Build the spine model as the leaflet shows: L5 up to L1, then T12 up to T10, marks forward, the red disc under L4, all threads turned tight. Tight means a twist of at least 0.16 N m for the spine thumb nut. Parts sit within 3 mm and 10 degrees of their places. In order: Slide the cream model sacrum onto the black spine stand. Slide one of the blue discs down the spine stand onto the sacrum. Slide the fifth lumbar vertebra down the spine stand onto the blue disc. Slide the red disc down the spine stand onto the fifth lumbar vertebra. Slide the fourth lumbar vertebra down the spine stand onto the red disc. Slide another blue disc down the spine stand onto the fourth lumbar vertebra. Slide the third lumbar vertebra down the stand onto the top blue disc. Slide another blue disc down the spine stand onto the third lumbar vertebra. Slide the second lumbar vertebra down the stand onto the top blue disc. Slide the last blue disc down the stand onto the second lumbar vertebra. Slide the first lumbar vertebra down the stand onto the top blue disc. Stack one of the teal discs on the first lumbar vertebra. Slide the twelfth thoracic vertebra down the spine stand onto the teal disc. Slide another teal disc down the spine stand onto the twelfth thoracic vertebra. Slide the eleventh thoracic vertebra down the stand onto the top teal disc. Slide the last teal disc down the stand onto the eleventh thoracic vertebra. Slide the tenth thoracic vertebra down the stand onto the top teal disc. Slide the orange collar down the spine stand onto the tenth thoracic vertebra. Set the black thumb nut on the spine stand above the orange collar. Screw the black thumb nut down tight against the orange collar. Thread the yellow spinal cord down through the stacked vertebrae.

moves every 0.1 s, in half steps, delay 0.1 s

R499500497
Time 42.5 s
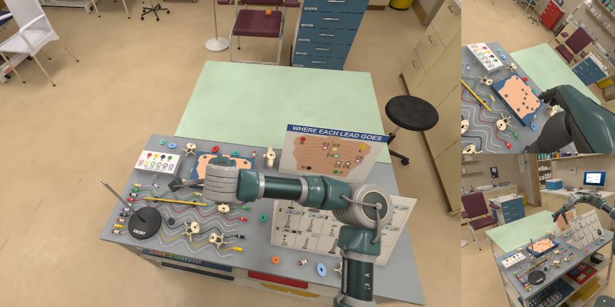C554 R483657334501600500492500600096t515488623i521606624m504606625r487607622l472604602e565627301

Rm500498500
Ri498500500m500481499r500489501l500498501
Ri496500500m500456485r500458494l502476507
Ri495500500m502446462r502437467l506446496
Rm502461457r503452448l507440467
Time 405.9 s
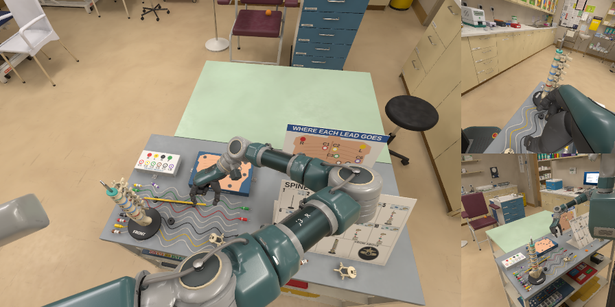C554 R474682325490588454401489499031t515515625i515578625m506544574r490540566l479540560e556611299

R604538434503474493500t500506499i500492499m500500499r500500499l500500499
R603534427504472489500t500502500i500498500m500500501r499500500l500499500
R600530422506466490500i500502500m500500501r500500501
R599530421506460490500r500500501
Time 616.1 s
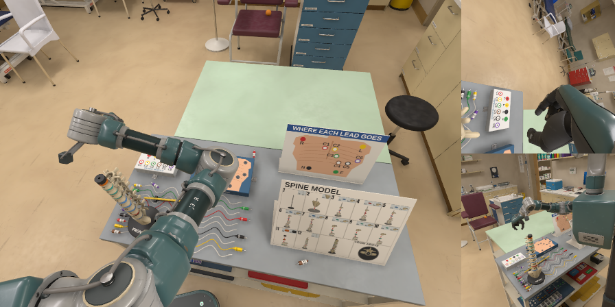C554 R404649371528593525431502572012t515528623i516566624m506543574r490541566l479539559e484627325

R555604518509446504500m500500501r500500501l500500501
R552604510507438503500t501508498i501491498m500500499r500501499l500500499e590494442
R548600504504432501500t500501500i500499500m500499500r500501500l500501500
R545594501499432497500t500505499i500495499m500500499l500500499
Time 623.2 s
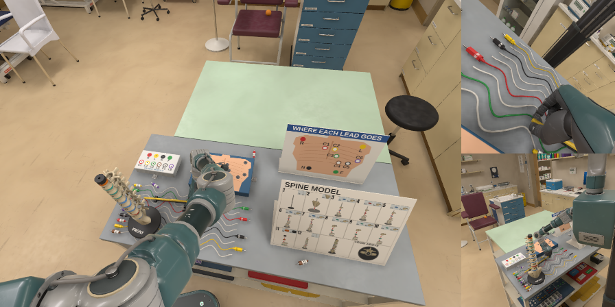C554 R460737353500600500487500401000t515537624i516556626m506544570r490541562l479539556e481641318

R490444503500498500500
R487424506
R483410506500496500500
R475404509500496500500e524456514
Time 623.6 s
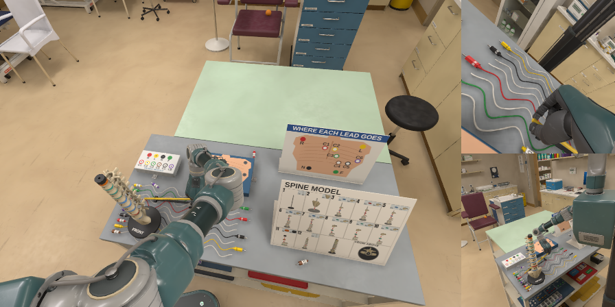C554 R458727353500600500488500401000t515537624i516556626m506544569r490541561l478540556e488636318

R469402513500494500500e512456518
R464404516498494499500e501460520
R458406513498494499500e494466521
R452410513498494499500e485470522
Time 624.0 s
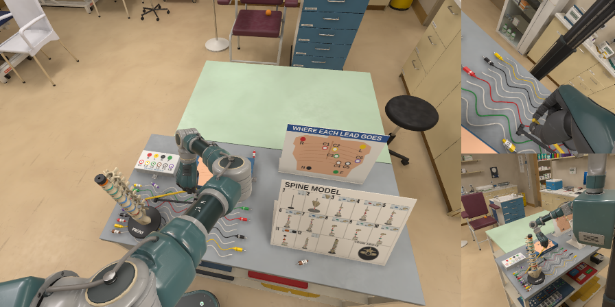C554 R453708356500600500492500400000t515537624i516556626m506544569r490541561l478540556e492627321

R446414511500494500500e480470522
R439420508
R433422505500498500500
R436424504
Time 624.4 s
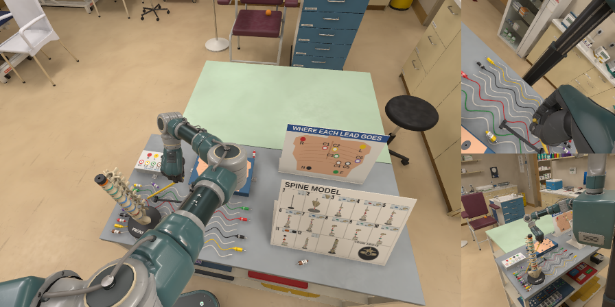C554 R442690359500600500495500400000t515537624i516556626m506544569r490541561l478540556e489621326

R444422501
R458422498499506497500
R471426497499514493500e490456515
R483436500496528488500e494450515
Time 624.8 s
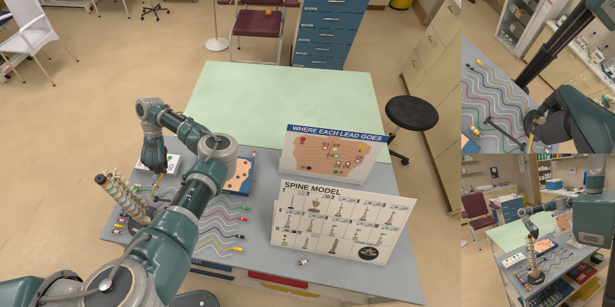C554 R431675360501600500495500400000t515537624i516556626m506544569r490541561l478540556e484616329

R491448501496540483500
R494460500492550477500
R496468500489558474500
R495474502485562472500
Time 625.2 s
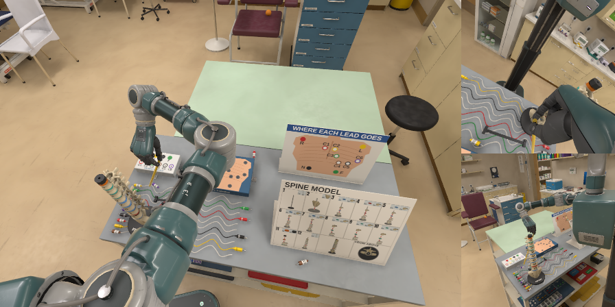C554 R429664360512599496469500405000t515537624i516556626m506544569r490541561l478540556e484609331

R497476503484564474500t502505499m500500499l500500499e499490502
R497474503481564477500e501488503
R499474502478564480500
R499476502475564481500
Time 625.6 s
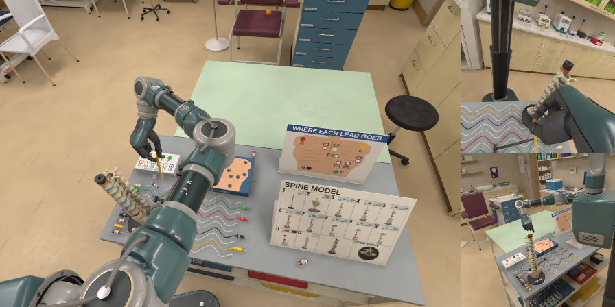C554 R429658361524594476431500428000t515536625i516556626m506544568r490541561l478540555e483607332

R501476503474562485500
R500478504475558488500
R501480503478552491500
R500480500483538495500
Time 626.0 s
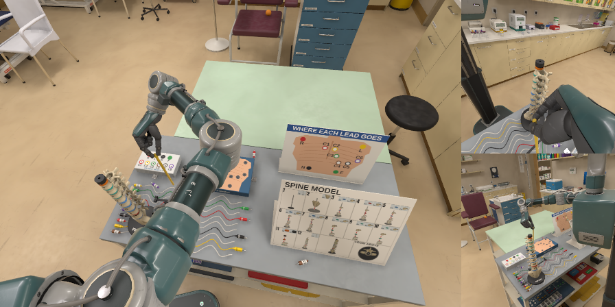C554 R429653361519585451407500464000t516536625i516556626m506544568r490541561l478540555e487607330

R500476496492520499500e514490497
R496462494498510499500
R492444493500508500500
R490422492500510500500
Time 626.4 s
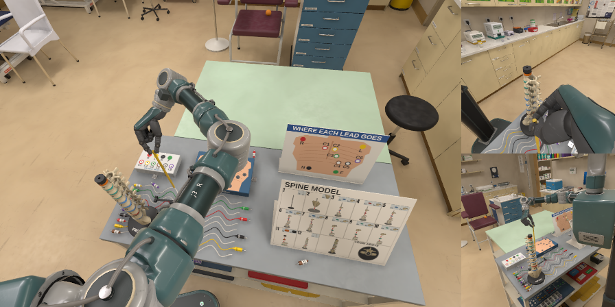C554 R429648361511580441402500482000t516536625i516556626m506544568r490541561l478540555e491605329

R489402489500514500500
R487384488500516500500
R488378487498518499500
R486374488498518499500
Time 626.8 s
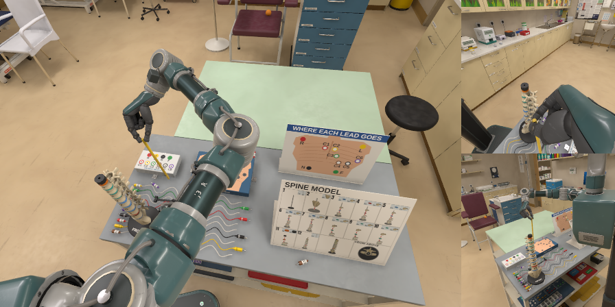C554 R427629359505580441400500492000t516536625i516556626m506544568r490541561l478540555e495599327

R486374488497518501500e506448496
R484372487497518501500
R486372486498518499500
R484376485498518499500
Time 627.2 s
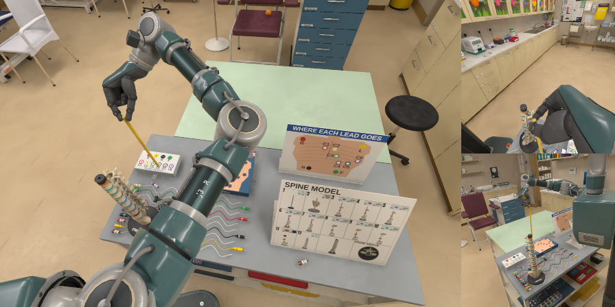C554 R424604358497580440400500505000t516536625i516556626m506544568r490541561l478540555e497589327

R481382484498518499500e493446495
R470394477499518502500e493448495
R459410468499518502500
R444432458498518499500
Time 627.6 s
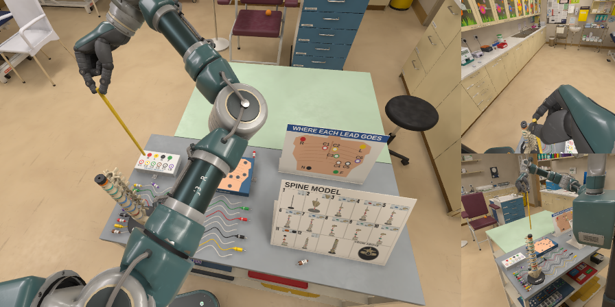C554 R420580355489579440402500518000t516536625i516556626m506544568r490541561l478540555e496578326

R433452453498518499500t500506498
R429472452500516500500
R433488453499514502500e496488500
R445498461499510502500e498490499
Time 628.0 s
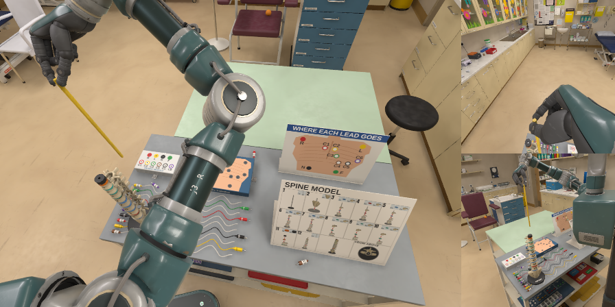C554 R407569347482579441404500530000t515537624i516556626m506544568r490541561l478540555e494573325

R462500472499506502500
R477500482500504500500
hold
hold
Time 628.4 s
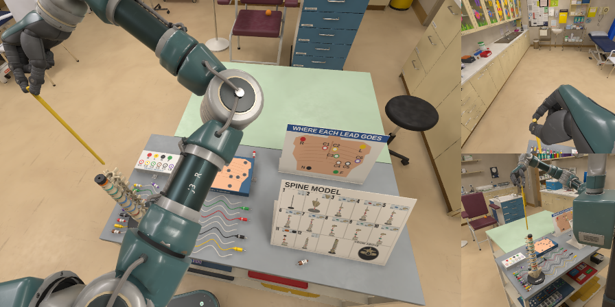C554 R399569341479579442406500534000t515537624i516556626m506544568r490541561l478540555e494571325

hold
R499502497499500502500
R499504497
R499508497499500502500
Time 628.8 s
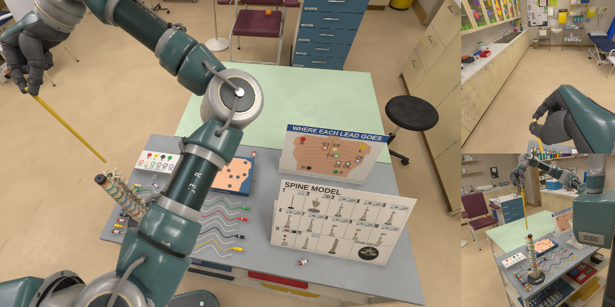C554 R399569341478579442406500535000t515537624i516556626m506544568r490541561l478540555e494571325

R500510496499500504500
R500514496497500503500
R500518496497500503500
R499520497499500504500
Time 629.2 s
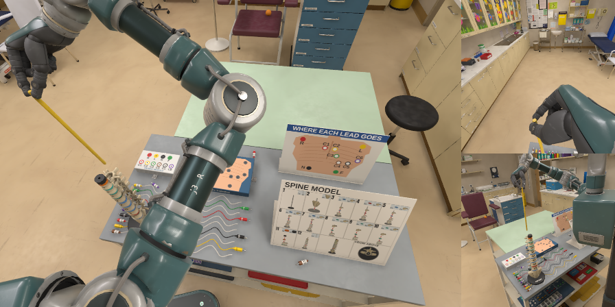C554 R399571341477577441406499535000t515537624i516556626m506544568r490541561l478540555e495573325

R499518497499500504500
R499516497
R497512497
R497510497
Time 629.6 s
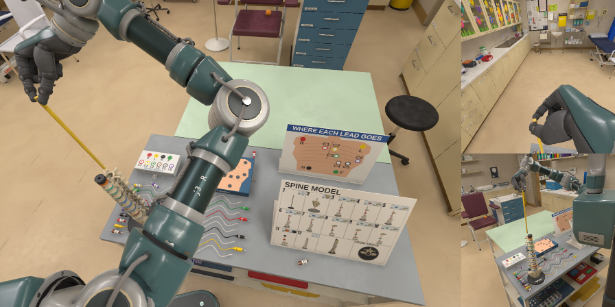C554 R399575341475576440406497535000t515537624i516556626m506544568r490541561l478540555e497576325

R497506497
hold
hold
R498500495
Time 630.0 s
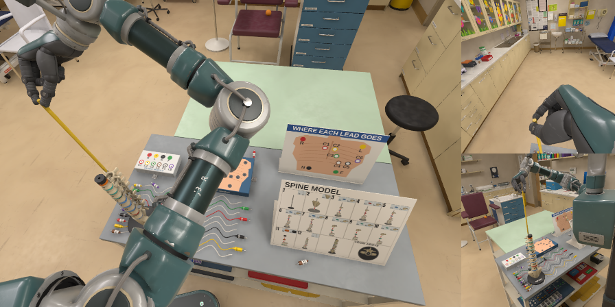C554 R399577341475576440406497535000t515537624i516556626m506544568r490541561l478540555e497577325

hold
R497500497499500502500
hold
R499500497
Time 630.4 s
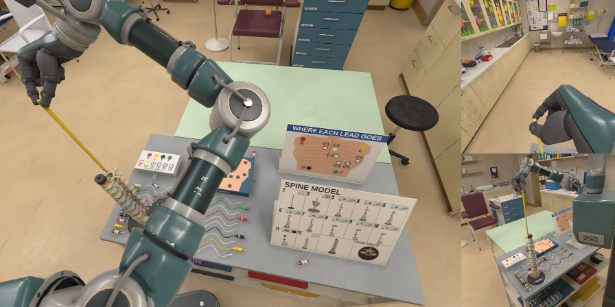C554 R399577341475576440406497535000t515537624i516556626m506544568r490541561l478540555e497577325

hold
R499502493
R499506493
R499508493
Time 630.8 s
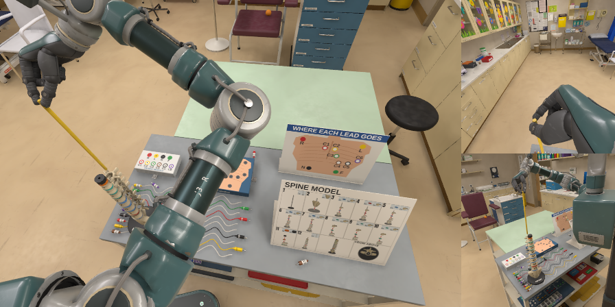C554 R399577341475575439406496535000t515537624i516556626m506544568r490541561l478540555e497578325

R500510496
R498512495
R497512497
R497512497
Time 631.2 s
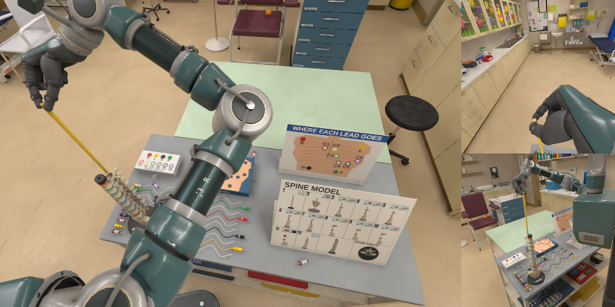C554 R399579340475575439406496535000t515537624i516556626m506544568r490541561l478540555e498579325

R499512497
R499512497
R497510497
R497510497
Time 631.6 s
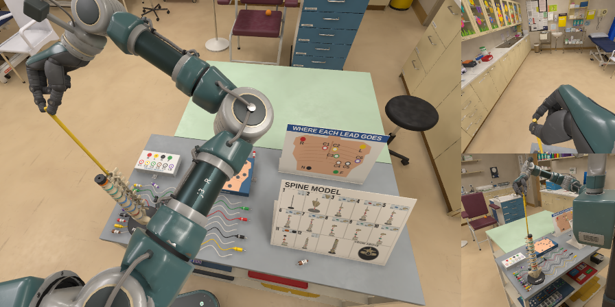C554 R399582340475575439406496535000t515537624i516556626m506544568r490541561l478540555e499580325

R497510497e506500496
R500510496
R498508495
R497508497
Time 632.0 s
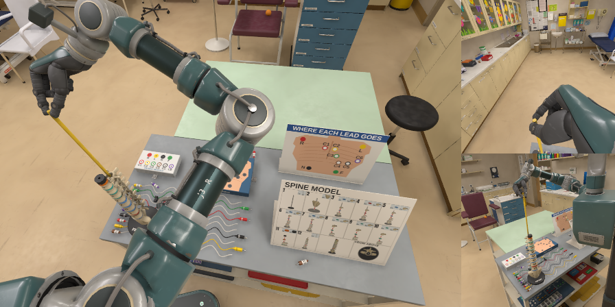C554 R399584340475575439406496535000t515537624i516556626m506544568r490541561l478540555e500580324

hold
hold
hold
R498506495
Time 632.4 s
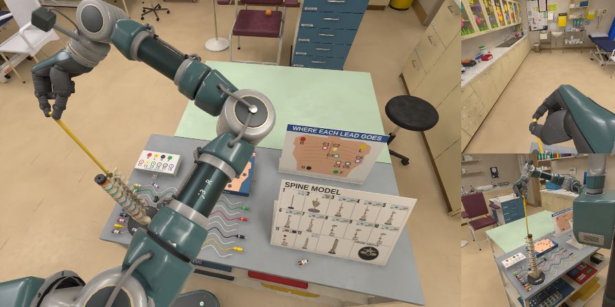C554 R399585340475575439406496535000t515537624i516556626m506544568r490541561l478540555e500581324

R498514495
R499528497
R498540499
R498552499
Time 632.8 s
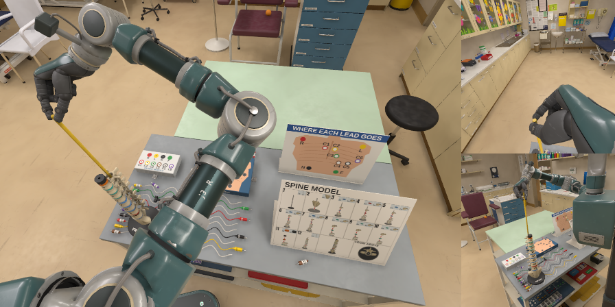C554 R399588340475575439406496535000t515537624i516556626m506544568r490541561l478540555e500583324

R497562497
R497568497501502498500e510526496
R497570497e514526493
R498570499t502506499e508530497
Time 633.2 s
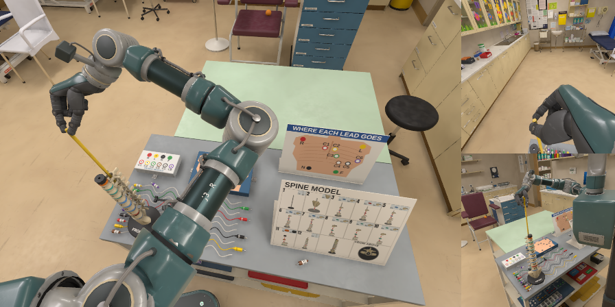C554 R399600340475575439406497535000t515537624i516556626m506544568r490541561l478540555e502588324

R498572499e505532498
R496570500e506528496
R496570500
R496566499498500499500
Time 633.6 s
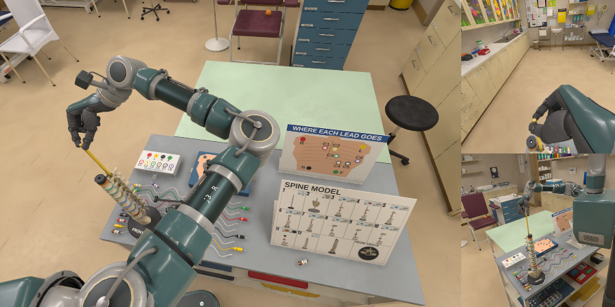C554 R399615341475575439406497535000t516537625i516556626m506544568r490541561l478540555e504594323

R498568499
R498570499
R498570499501500498500
R496566499e499526497
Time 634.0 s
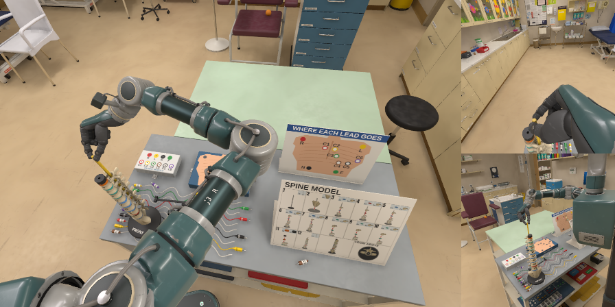C554 R399631341475575438406498535000t516537625i516556626m506544568r490541561l478540555e504602322

R496560500e496518500
R496552499
R498542499
R499530497
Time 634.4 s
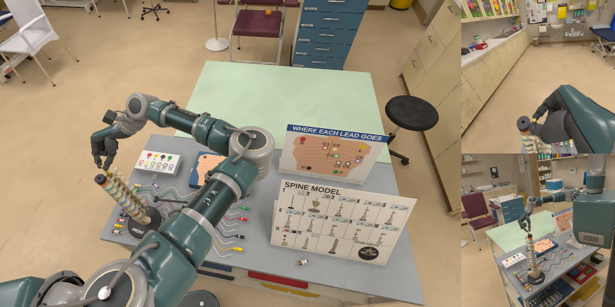C554 R399642341476575438406498535000t516537625i516556626m506544568r490541561l478540555e503605322

R499518497
R497508497
hold
hold
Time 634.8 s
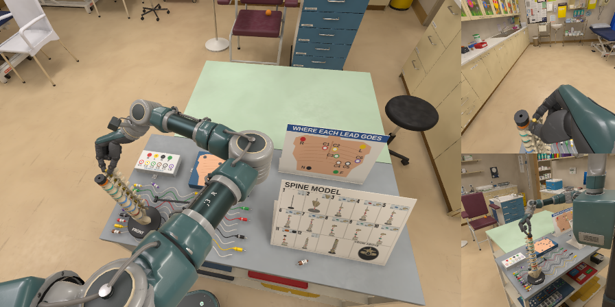C554 R399646341476575438406498535000t516537625i516556626m506544568r490541561l478540555e503607322

Rt500506498
hold
R499500497
R498502499498500499500
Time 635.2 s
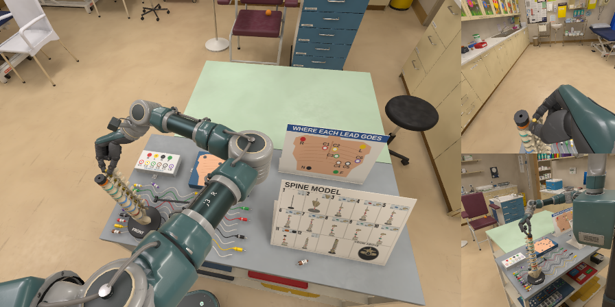C554 R399646341476575438406498535000t516537625i516556626m506544568r490541561l478540555e503607322

R496504499
R494504498499500497500
R493506497499500497500
R494508500497500497500
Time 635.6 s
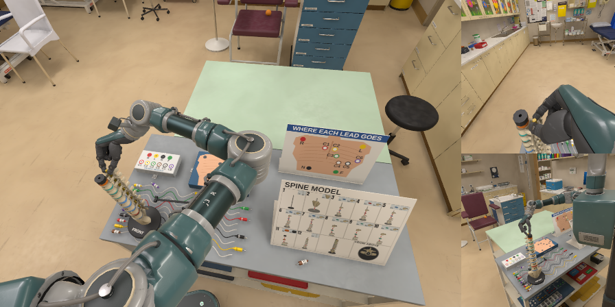C554 R399647342476575438406499535000t515537625i516556626m506544568r490541561l478540555e502608322

R496508499
R496506499
R497504497
R497504497
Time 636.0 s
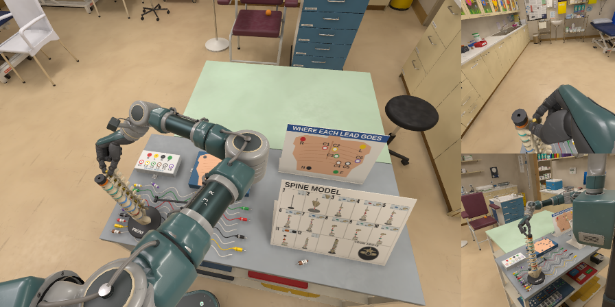C554 R398649342477574437406501535000t515537625i516556626m506544568r490541561l478540555e501608323

hold
R499502497
hold
hold
Rt500505499i500496499
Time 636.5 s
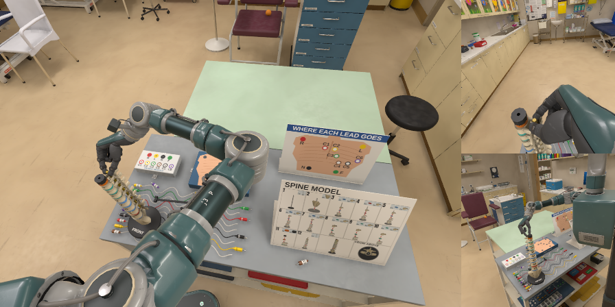C554 R398649342477574437406501535000t515537625i516556626m506544568r490541561l478540555e501609323

Rt500502500i500499500
Rt500499500i500501500
Rt500498500
Rt500498500i500502500
Rt500498500i500503500
Rt500495500i499506500m500500501r500500501l500500501
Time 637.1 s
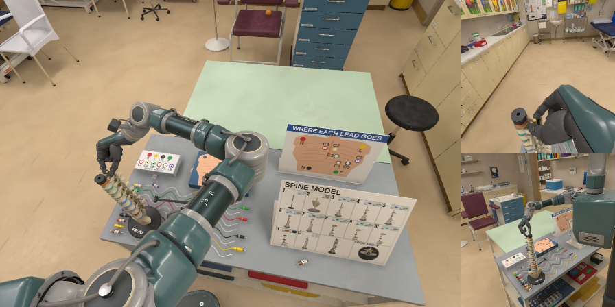C554 R398650342477574437406501535001t515535625i516558626m506544568r490541561l478540555e501609323

Rm500500502r500500502l500500502
Rm500499503
Rm500499503r500500502l500500502
Rt499498499m500500502r499500502
Rm500500502l500500502
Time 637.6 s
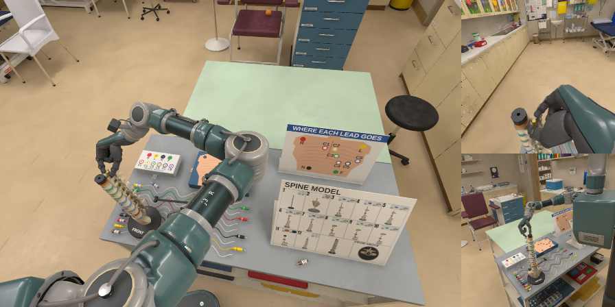C554 R398650342477574437406501535007t516531625i515563626m506543572r490541563l478540557e501609323

Rr500499501
Rm500500502r500499501
R499498497l501499501
R500490500r500500501
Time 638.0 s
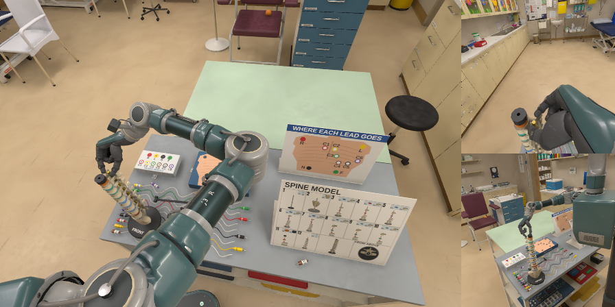C554 R398649342477574437406501535008t516530624i515564626m506543574r490541565l478540559e501609323

R501480503r500500501
R503466510t499500501
R505454515t500501501
R507442525
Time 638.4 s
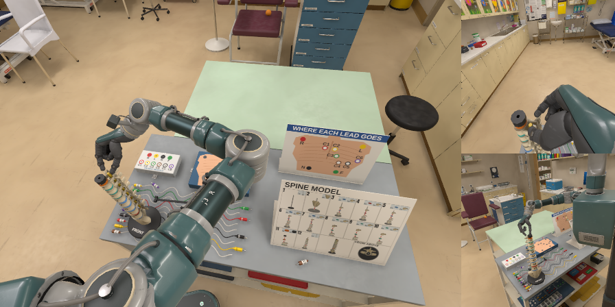C554 R399646343477574437406501535009t515529624i515564626m506543574r490540566l479539560e501607323

R511434532e494468509
R513432538
R514434540
R514442536
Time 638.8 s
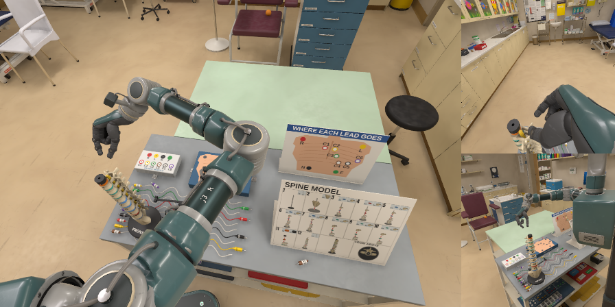C554 R401633350477574437406501535008t515530625i515564626m506543574r490540566l479539560e500601325

R511452530
R509464521
R506476513
R500488504
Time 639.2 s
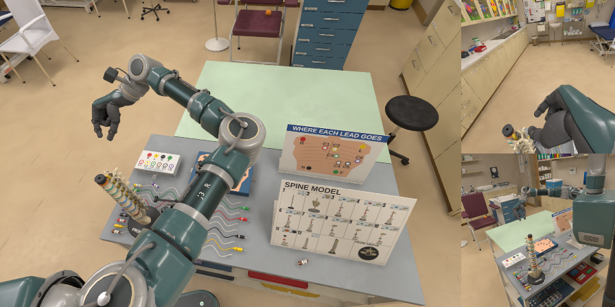C554 R404623357477574437406501535008t515530625i515564626m506543574r490540566l479539560e498598326

hold
hold
hold
R497504492500502500500
R497510486502504501500
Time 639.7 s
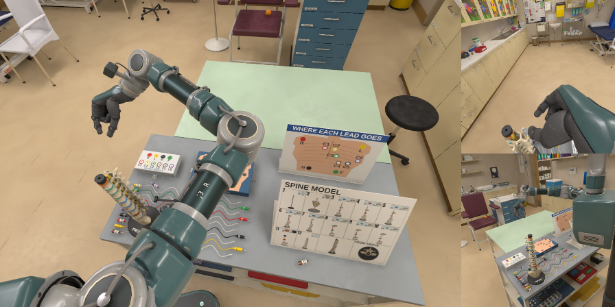C554 R404622358477574437406501535008t515530625i515564626m506543574r490540566l479539560e497597327

R497518475503508499500
R494524465504512500500
R493534454505516498500e538504474
R492542449505518498500e545502469
